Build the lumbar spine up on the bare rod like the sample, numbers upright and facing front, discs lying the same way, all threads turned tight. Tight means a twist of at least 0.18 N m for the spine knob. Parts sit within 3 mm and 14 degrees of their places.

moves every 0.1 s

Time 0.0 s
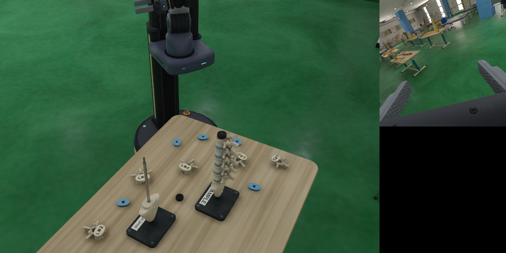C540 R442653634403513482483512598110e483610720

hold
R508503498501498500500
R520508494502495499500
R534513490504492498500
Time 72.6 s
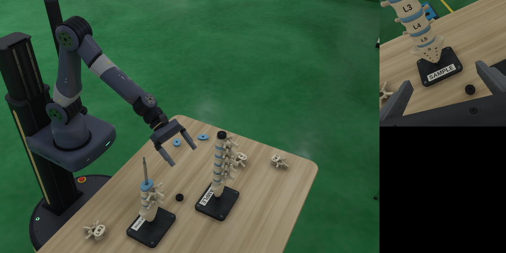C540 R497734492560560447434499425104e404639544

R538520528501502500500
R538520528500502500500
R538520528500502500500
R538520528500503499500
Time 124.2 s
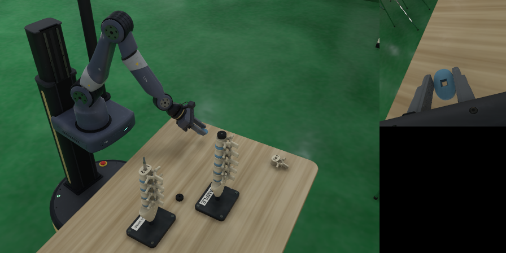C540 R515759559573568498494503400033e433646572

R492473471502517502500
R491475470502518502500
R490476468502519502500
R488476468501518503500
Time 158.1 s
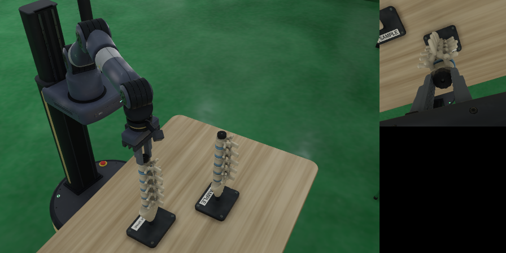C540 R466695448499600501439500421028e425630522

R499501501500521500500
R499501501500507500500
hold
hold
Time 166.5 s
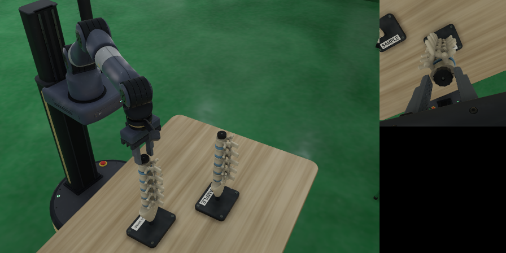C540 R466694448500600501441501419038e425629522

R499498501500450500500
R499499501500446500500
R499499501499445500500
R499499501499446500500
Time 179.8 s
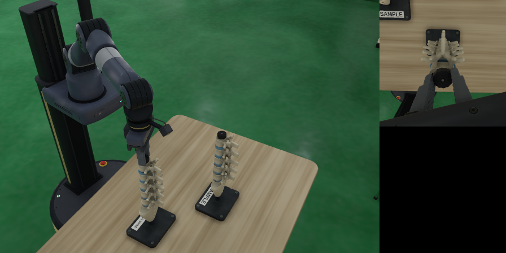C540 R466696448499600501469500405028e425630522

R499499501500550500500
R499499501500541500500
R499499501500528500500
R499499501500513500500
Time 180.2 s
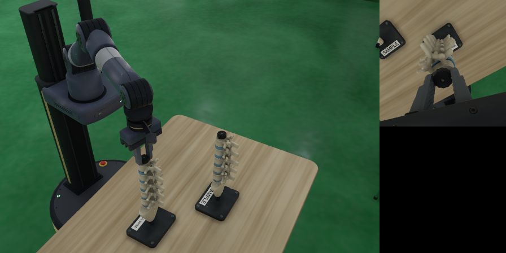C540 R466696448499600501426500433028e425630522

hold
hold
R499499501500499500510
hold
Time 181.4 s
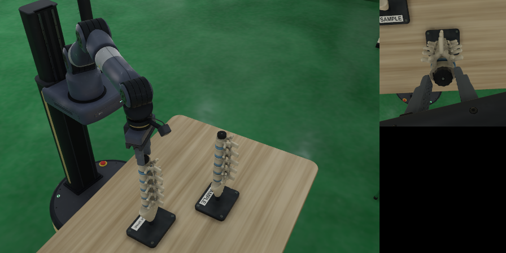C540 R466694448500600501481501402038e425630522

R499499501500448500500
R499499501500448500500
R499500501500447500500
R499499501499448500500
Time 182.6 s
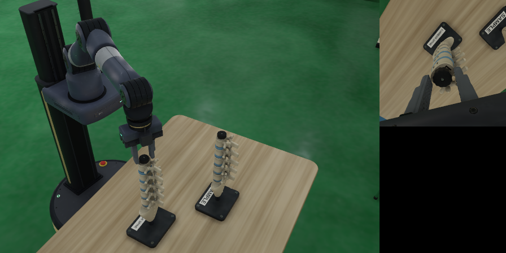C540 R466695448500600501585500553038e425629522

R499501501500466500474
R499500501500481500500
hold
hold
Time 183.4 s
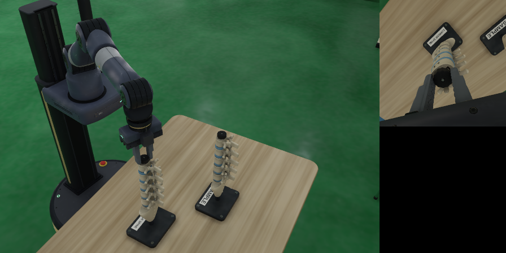C540 R466695448499600501588500548028e425630522

R499499501500552500500
R499499501500555500500
R499499501500556500500
R499499501500556500500
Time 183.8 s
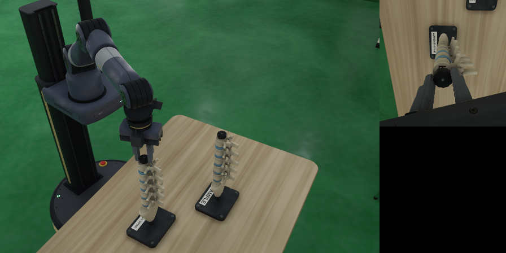C540 R466695448499600501595501468028e425630522

R499499501500556500500
R499499501500547500500
R499499501500538500500
R499499501500532500500
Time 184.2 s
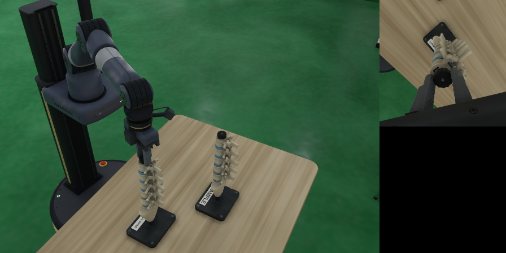C540 R466695448499600501556501417028e425630522

R499499501500529500500
R499499501500527500500
R499499501500526500500
R499499501500527500500
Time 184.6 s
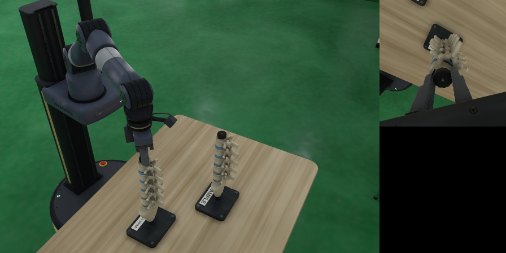C540 R466695448499600501520501402028e425630522

R499499501500526500500
R499499501500517500500
R499499501500507500500
hold
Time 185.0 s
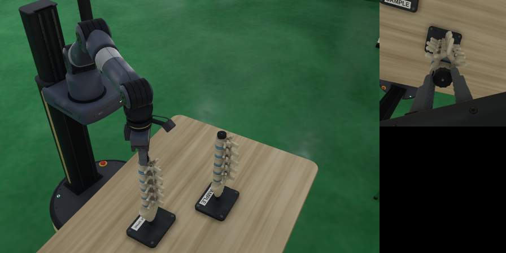C540 R466695448499600501502501400029e425630522

hold
R499499501500501500521
hold
hold
hold
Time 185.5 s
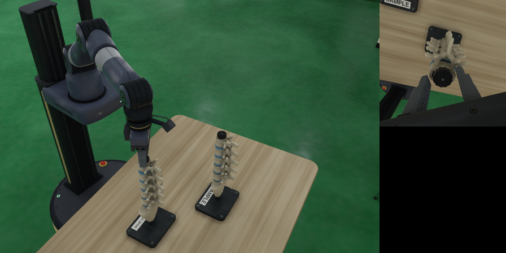C540 R466695448499600501501501400047e425630522

hold
hold
R499493502
R499482502
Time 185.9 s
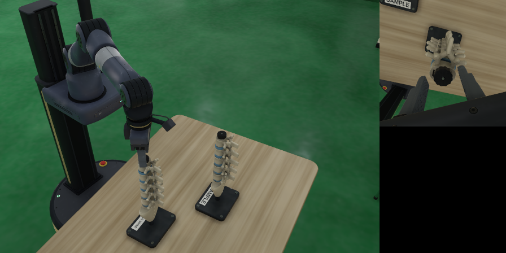C540 R466693448499600501501501400050e425630522

R496474507
R491473515
R485475526
R479478536
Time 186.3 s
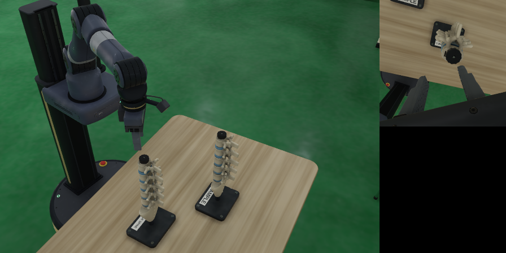C540 R462682456499600501501501400050e421621528

R479483538
R482487532
R488492520
R494496509
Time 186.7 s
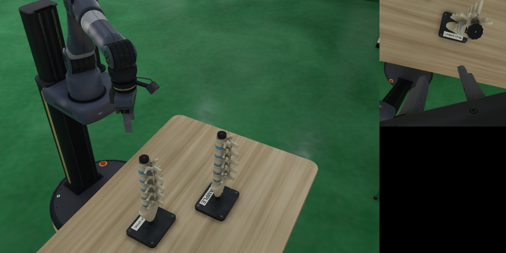C540 R455678468499600501501501400050e414608541

hold
hold
hold
hold
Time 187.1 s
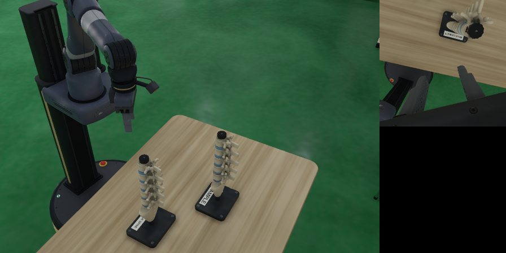C540 R455678468499600501501501400050e414608541

hold
hold
hold
hold
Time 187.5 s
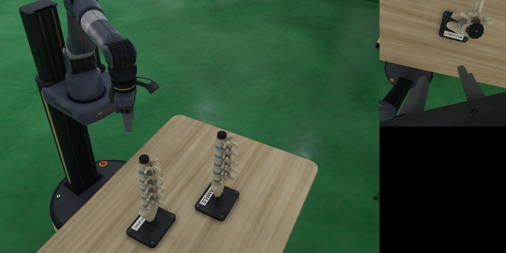C540 R455678467499600501501501400050e414608541

hold
hold
hold
hold
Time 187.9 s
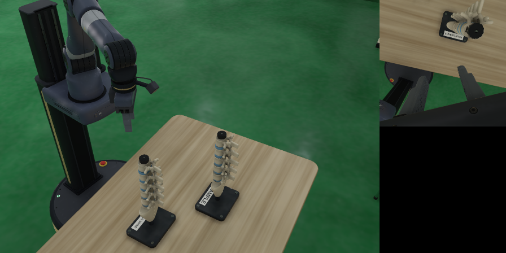C540 R455678467499600501501501400050e414608541

done
